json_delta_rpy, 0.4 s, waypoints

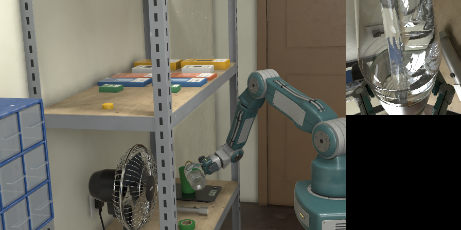R 469 -385 133, 85 39 -35, -33 -12 -94, 57. Camera 497 1683 862, 2 -97 -23, -100 -1 -4

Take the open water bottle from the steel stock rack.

{"arm": {"position": {"x": -0.2, "y": -0.3, "z": 2.6}, "rotation": {"roll": 0.8, "pitch": 0.1, "yaw": 0.0}, "grip": 0.74}}
